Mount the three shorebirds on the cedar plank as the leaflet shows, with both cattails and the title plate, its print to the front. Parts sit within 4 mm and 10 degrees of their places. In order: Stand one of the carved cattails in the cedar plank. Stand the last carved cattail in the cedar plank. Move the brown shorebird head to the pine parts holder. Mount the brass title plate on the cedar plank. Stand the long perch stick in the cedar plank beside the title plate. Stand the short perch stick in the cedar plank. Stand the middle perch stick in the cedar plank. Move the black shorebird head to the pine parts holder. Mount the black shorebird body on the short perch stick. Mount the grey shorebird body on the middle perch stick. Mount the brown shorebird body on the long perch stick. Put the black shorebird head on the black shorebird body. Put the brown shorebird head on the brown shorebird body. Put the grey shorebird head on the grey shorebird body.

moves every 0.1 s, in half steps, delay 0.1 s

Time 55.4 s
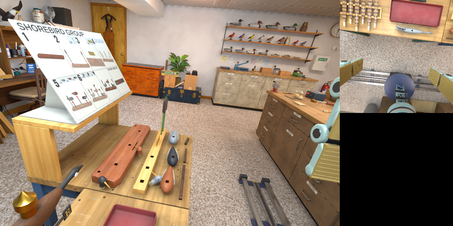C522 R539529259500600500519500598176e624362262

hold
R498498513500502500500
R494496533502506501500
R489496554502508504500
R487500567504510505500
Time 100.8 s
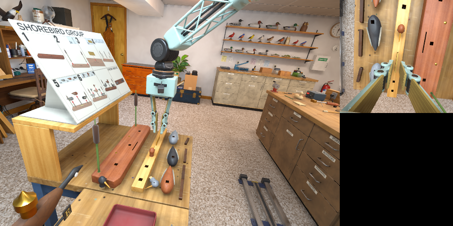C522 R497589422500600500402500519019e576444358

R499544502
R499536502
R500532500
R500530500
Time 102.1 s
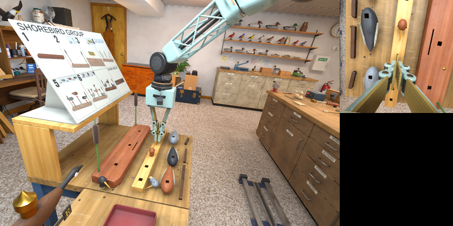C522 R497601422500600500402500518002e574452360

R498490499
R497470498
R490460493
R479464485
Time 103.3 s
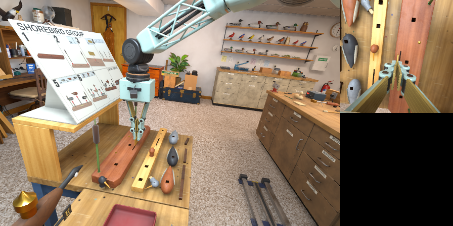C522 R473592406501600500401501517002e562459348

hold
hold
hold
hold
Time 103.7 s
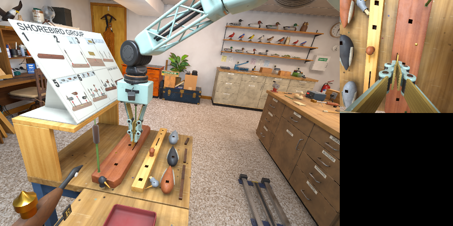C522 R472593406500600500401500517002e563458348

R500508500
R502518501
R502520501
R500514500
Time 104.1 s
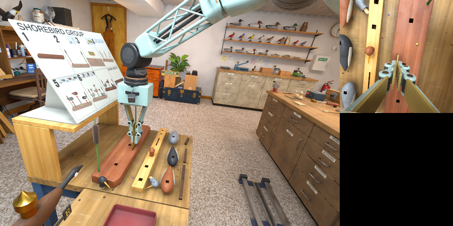C522 R472596406500600500401500517002e562459348

R498510499
R500512500
hold
hold
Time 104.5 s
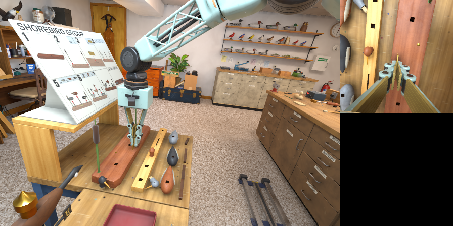C522 R472598406500600500401500517002e562461349

hold
R500500500500500500510
hold
hold
hold
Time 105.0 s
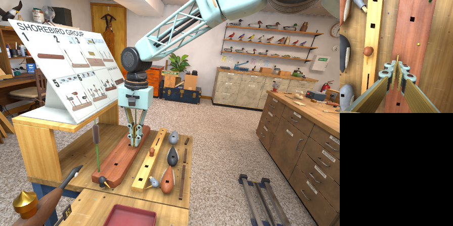C522 R472598406500600500401500517009e562461349

R500496500
R500478500
R502458497498500499500
R514458488494500501500
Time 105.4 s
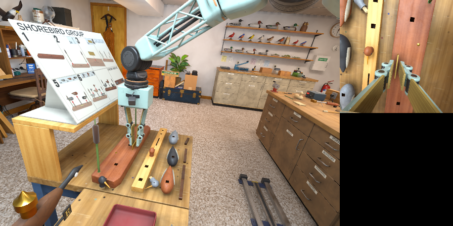C522 R472597406500600500401500517016e562460348

R527474480489500502500
R540486472484500501500
R548490463482500502503
R563494452476500503500
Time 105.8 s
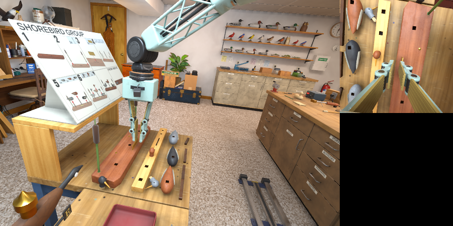C522 R479590400498600492401499517016e568448349

R577496442470500504506
R584500437466500503500
R588502435463500504503
R589504433463500504500
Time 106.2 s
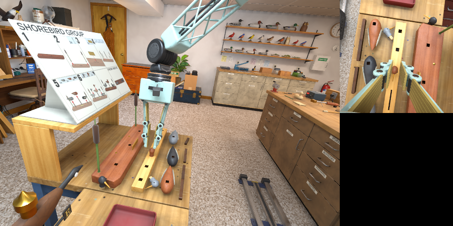C522 R495589388494596473402499517024e578436354

R586506433463498504500
R583510434464498502500
R577514439467498501500
R564516447472498502500
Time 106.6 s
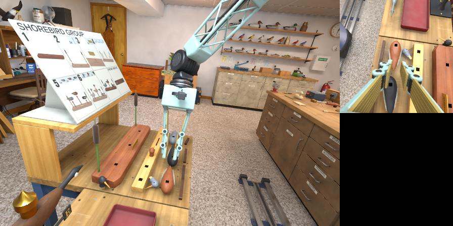C522 R512591375491589454402499517025e584433358

R546518462477500501500
R525514478484500498500
hold
hold
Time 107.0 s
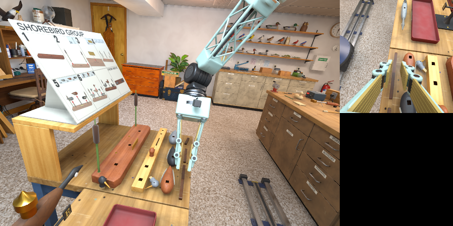C522 R522594366489580442402499518025e587435364

R501502498498498499500
hold
R500500500
hold
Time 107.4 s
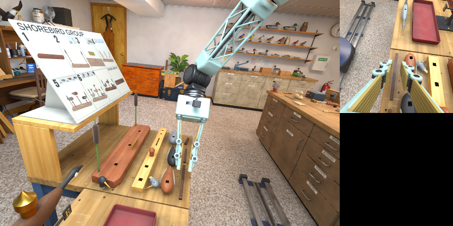C522 R522594366490580441401500517025e587436364

hold
hold
hold
R499520494
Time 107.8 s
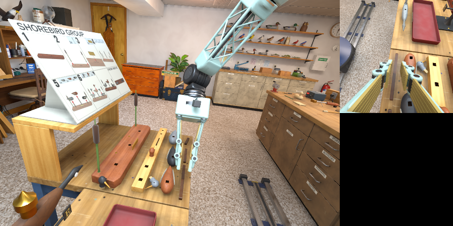C522 R522594366490580441401500517025e587436364

R500540490
R498546489
R500534493
R499528494
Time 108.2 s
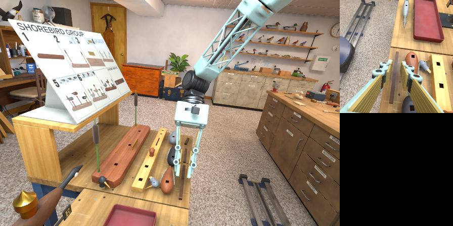C522 R522601364490580440401500517025e584442365

R498524496500500500475
R500514497
R500506500
hold
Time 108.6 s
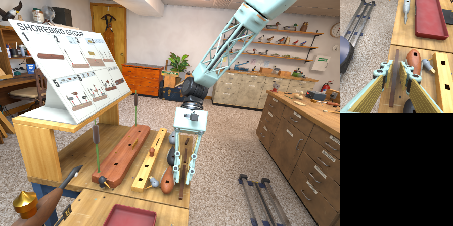C522 R522605363490579440401500517010e583444366

hold
hold
R500496500502502501500
R500482500501508498500
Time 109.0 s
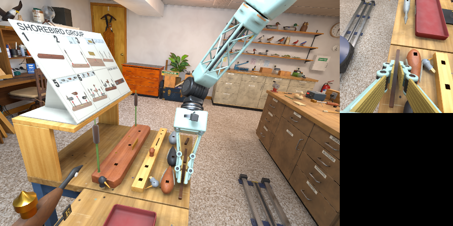C522 R522605364490580440401500517010e583444366

R500466500498514496500
R500460500494526491500
R496462502489538488500
R495462504486550485500
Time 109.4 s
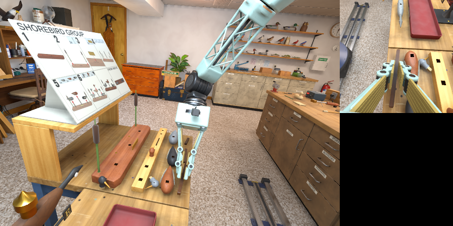C522 R522599364485579441404504529010e586438365

R491458506484558484500
R490456510483560483500
R486456512481560482500
R482460515477558481500
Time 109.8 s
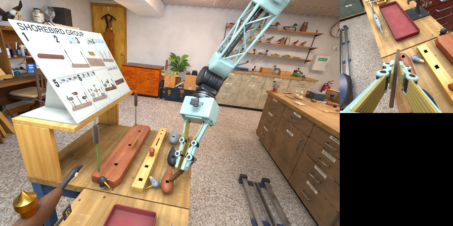C522 R520589365468576443430522568010e594428366

R478462517477558481500
R476466520475558483500
R475468522473558483500
R473472525473558483500
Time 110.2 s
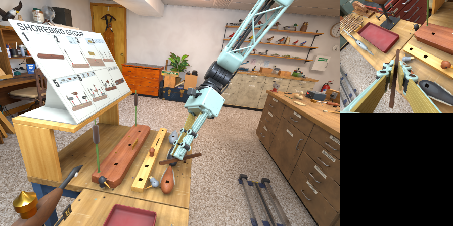C522 R515582368456572446465542584010e598424366

R471474524472556485500
R470476525472556485500
R468482529469556485500
R468484529469556485500
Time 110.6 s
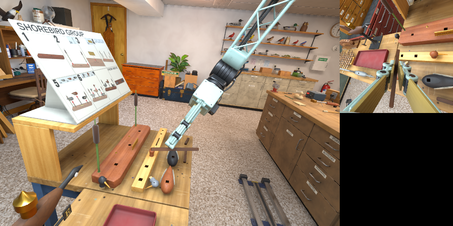C522 R508576375442567454514564576010e601420366

R468486529468556487500
R468488529465556487500
R465490529465556487500
R465492529465554487500
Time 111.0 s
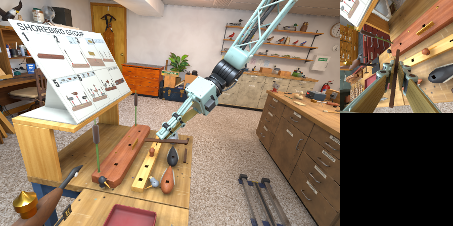C522 R502573380433564462545576548010e601420365

R468494529465554490500
R466498527464554492500
R466498527463554491500
R465500529461552492500
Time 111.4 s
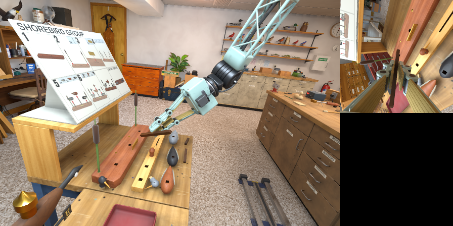C522 R494572387425561473563578502010e600420364

R466502530461552492500
R468506529460554494500
R466506527460554494500
R466508527461552497500
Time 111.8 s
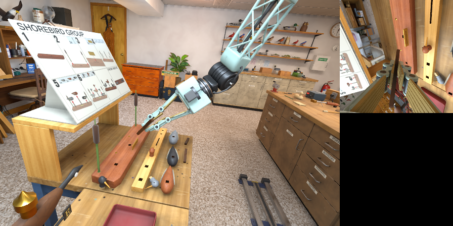C522 R487572393421560485559566454010e597421362

R467510526461552497500
R469512527460552498500
R469514527460552498500
R467518526460552501500
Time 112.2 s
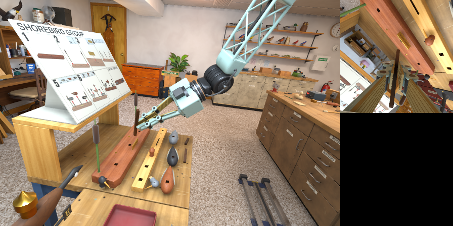C522 R480574399419559497535543417010e592424360

R471522524460550501500
R479524519464546502500
R484524513469540503500
R488520506476532503500
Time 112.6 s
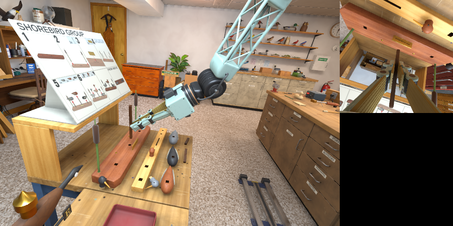C522 R474580405420560509497511401010e586428357

R493518503484522501500
R499510502493512500500
hold
hold
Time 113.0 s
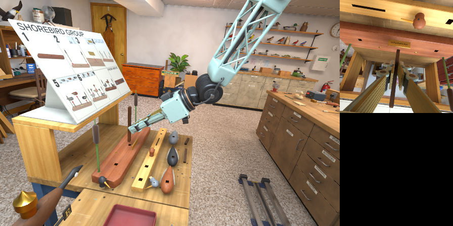C522 R472583406421560514483500401010e584430356

R500508497
R501518498501500498500
R500518500
R500512500
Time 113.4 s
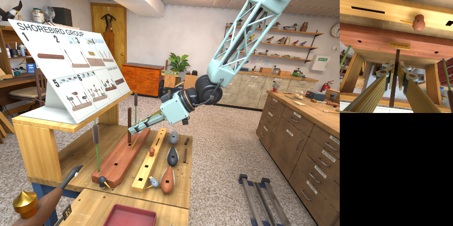C522 R472585406422561514483501401010e583431356

R500508500
R500508500
hold
hold
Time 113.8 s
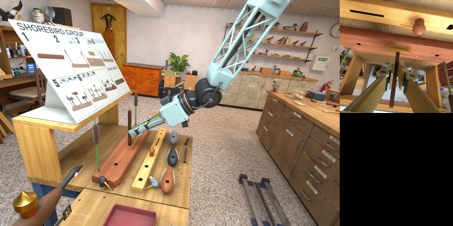C522 R472587406422561514483501401010e583433357

R500500500
hold
R500502500
R500508500
R500518500503500500500
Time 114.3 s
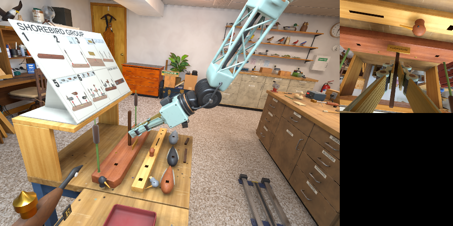C522 R472588406422561514483501401010e582433357

R500522500
R501520498504500501500
R500512500503500500500
R500504500501500498514
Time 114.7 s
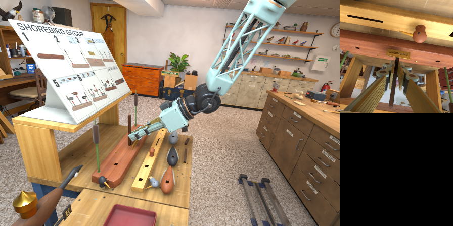C522 R472592405422560516483504402010e581436357

R500500500
hold
hold
R504496501
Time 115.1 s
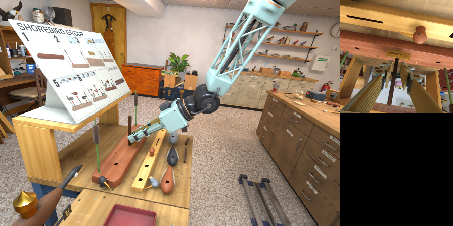C522 R472592405422561516483504402024e581436357

R520486499500498500500
R539476500501492498500
R550480508501480496500
R552490520501470496500
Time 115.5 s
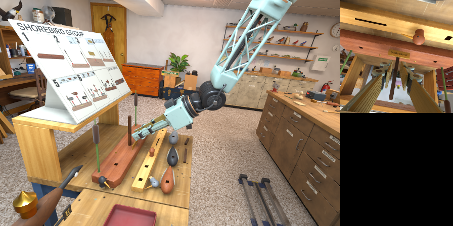C522 R478588405422561513487505401024e584433358

R553498530500466493500
R553498530500466493500
R554502531500466493500
R556502535500464493500
